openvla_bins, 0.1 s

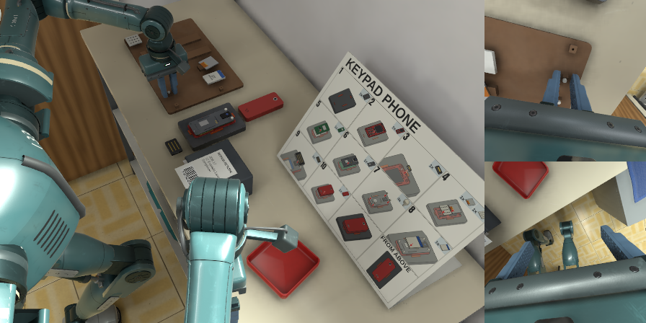R -29 174 646, 0 60 80, 21 78 -58, 110. L -194 -188 1153, -1 60 80, -87 39 -30, 17. Base. Camera 841, 0 -60 -80

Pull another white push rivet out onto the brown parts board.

128 128 128 128 128 128 255 128 128 127 128 128 128 40 128 128 128
